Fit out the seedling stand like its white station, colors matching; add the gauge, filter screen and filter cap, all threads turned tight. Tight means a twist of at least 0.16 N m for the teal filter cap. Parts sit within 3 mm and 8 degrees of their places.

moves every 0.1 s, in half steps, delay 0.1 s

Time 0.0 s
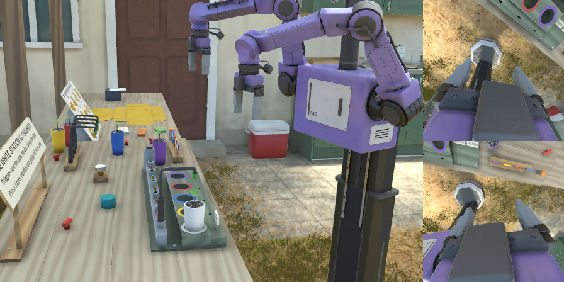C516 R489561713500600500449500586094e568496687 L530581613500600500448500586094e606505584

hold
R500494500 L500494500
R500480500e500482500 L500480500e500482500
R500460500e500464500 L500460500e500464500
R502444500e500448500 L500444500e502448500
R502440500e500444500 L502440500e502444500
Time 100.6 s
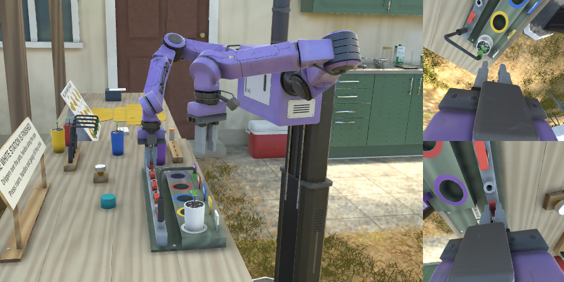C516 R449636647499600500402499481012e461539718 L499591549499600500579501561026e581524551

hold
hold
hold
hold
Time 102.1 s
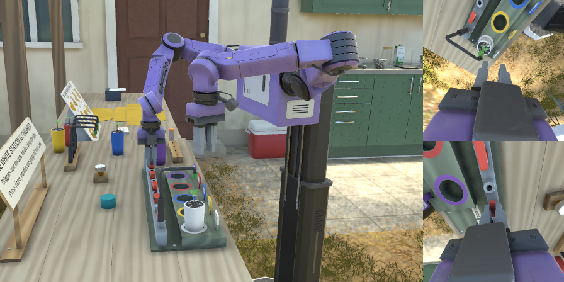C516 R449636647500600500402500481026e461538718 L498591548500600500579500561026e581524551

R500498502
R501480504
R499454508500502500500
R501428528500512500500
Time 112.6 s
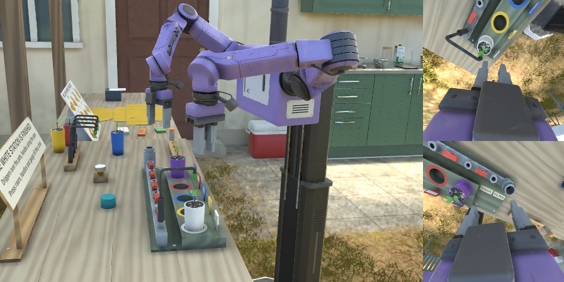C516 R448603671500600499429501571073e472512743 L498591549500600500579500561026e581524551

R393498636502524500500e511526592
R391498636502524502503e513528583
R393498636502524502500e512530573
R393498636502522502500e510532563
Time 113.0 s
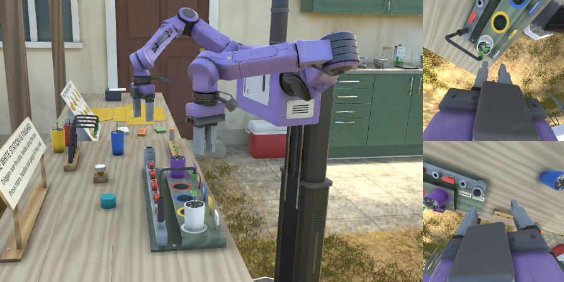C516 R433603690500600499438501579076e474516757 L498591548500600500579500561026e581524551

R393500636502522500500e508532551
R391504636502522500500e503534540
R398520631502522500500e495538527
R406538619502520502500e488540514
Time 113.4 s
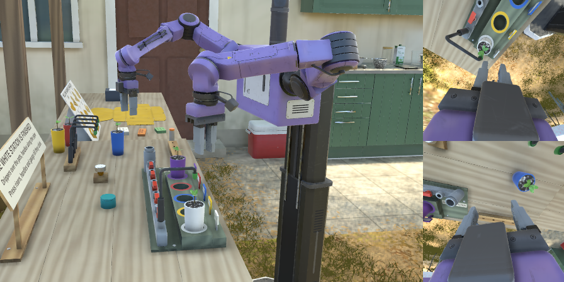C516 R414603714501600499450501586076e475522765 L498591548500600500579500561026e581524551

R428556593502516502500e482540503
R452566560
R475560531502506502500
R490544512
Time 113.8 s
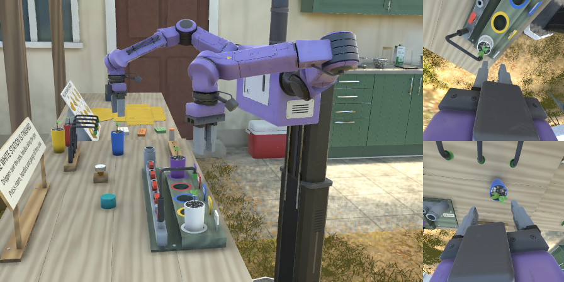C516 R404611726501600500456501590076e472528765 L498591549500600500579500561026e581524551

R497526505
hold
R500508500
R500504500
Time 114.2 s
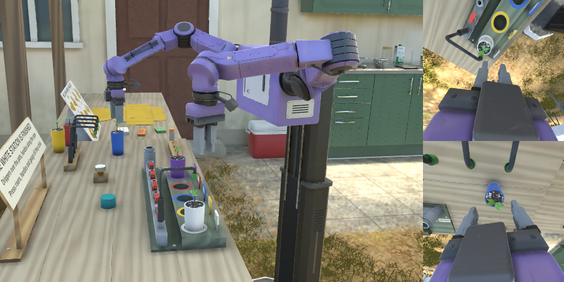C516 R404616727500600500456500590076e471529765 L498591548500600500579500561026e581523551

hold
hold
R500502500
R500518502
R499540504
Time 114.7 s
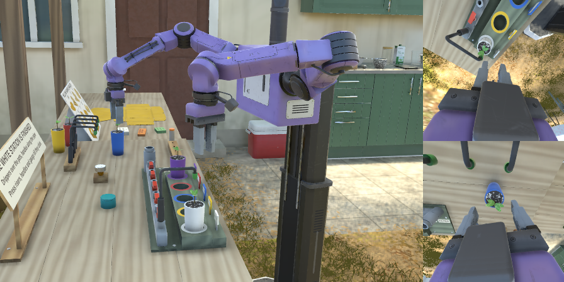C516 R404616727500600500457500590076e471529764 L498591548500600500579500561026e581523551

R499568504
R498584502
R500584502e481538487
R500570502e486536492
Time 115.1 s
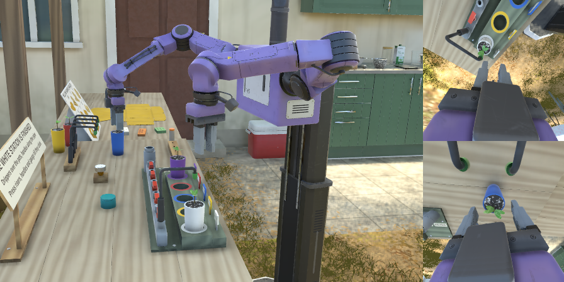C516 R403627727501600500457500590076e468534762 L498591548500600500579500561026e581523551

R500546500
R500524502498500502476
hold
hold
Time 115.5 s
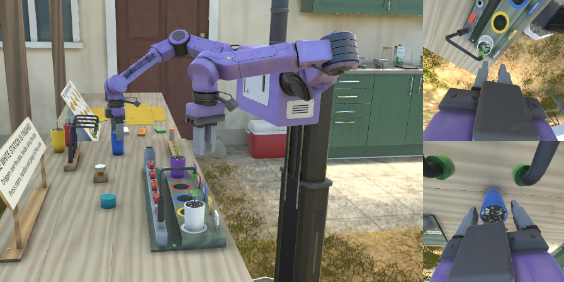C516 R403635727500600500456500590054e467537762 L498591548500600500579500561026e581524551

R500502500
R500498500
R504478499
R512450498
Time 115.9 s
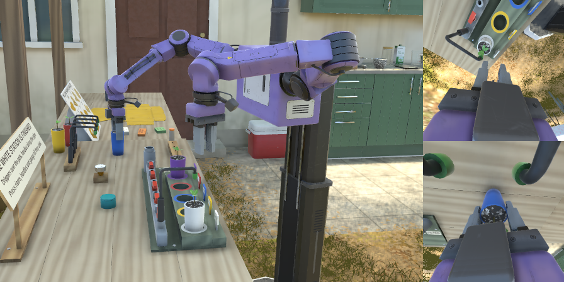C516 R404633727500600500456500590055e468537762 L498592548500600500579500561026e581524551

R529412495
R551384490
R570368485e559440556
R584364482e566446561
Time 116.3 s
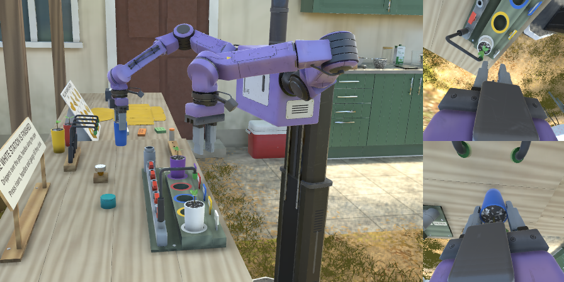C516 R410618726499600500457500590055e474528769 L498591548500600500579500561026e581524551

R594366482e570454560
R600370481502500498500e571460556
R604372481
R608374480e568478546
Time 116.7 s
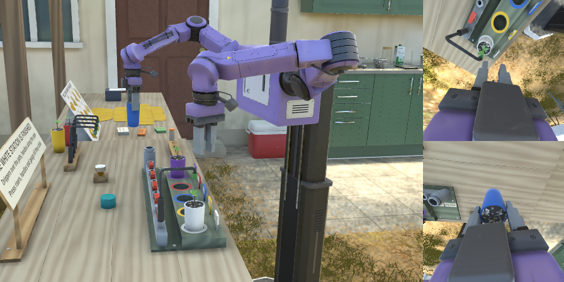C516 R426597723499600500457500590055e486521778 L498591549500600500579500561026e581523551

R606380480e558500548
R598388482e543520545
R581406485e529522533
R561426491e516518519
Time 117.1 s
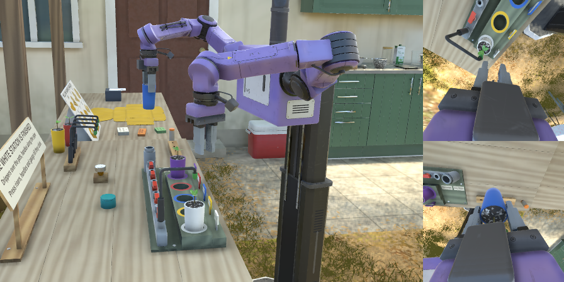C516 R442578720499600500457500590055e494523786 L498591548500600500579500561026e581523551

R537454493e508512511
Re503506506
hold
hold
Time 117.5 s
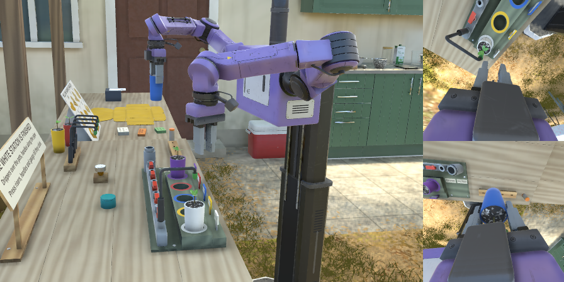C516 R446573719500600500457500590055e495524787 L498591548500600500579500561026e581524551

hold
B501500500
B510500503
B525500508
B538501514
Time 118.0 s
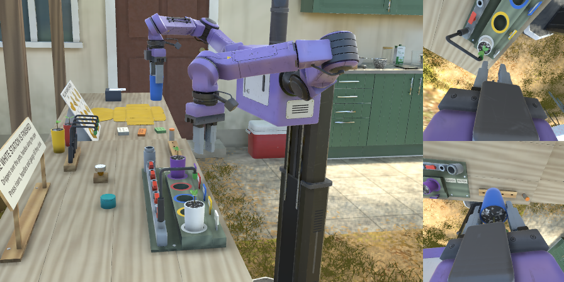C516 R444572718499600500456500590055e490524785 L496590547499600500579501562026e577524549

B542501517
B535501513
B519500506
B507500509
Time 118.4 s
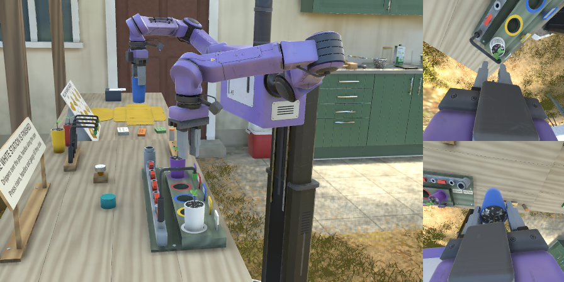C516 R425574705501600501453500588055e474524776 L484593537501600501576499565026e570524544

B505500520
L520490509 B510501537
R499498496 B516501552
L487512486 B521501564
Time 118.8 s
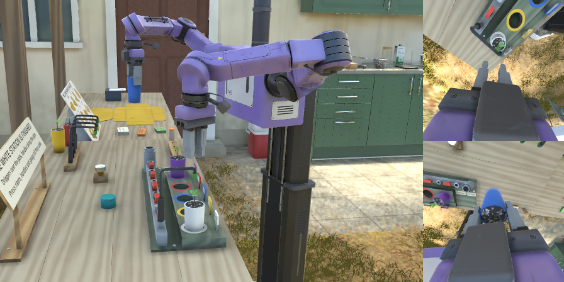C516 R424572694499600500445500583055e461524767 L499590532499600499570501572026e579524544

R485506485 B523502569
R499500494 L501502496 B523502571
B521501566
B518501556
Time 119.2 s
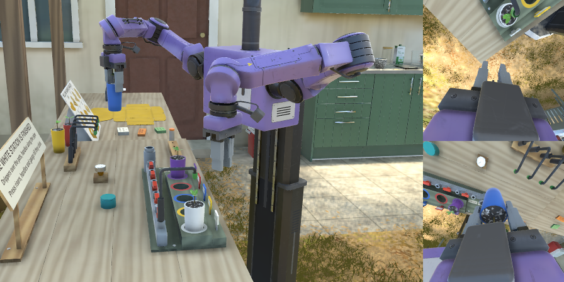C516 R413573663501600501431500572055e436524741 L515592517500600500556500583026e596524547

B514501543
L494500501 B509501527
R494500503
R499498508 L495498505
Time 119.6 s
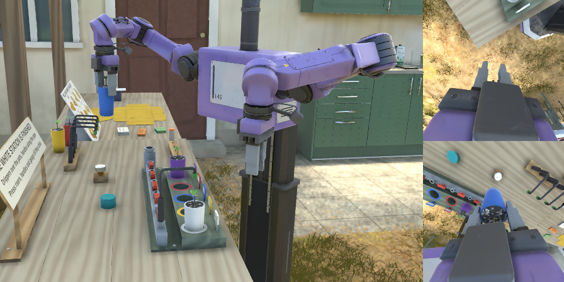C516 R411573645500600501423500564055e427524728 L529592512500600500546500589026e604524549

R504496509498500500500
hold
hold
hold
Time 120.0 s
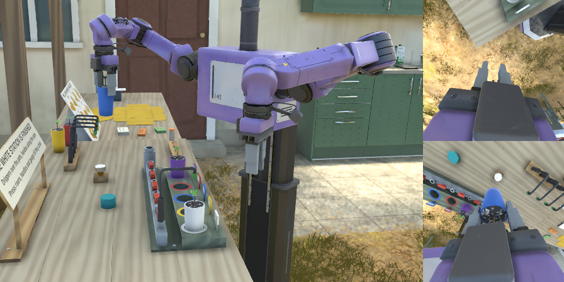C516 R411573647500600500423500564055e427524729 L528591513500600500547500589026e603523549

R517510483500498500500e492504489
R541518470500496500500e483506477
R574532448500492500500e474504458
R594542428500490500500e474484438
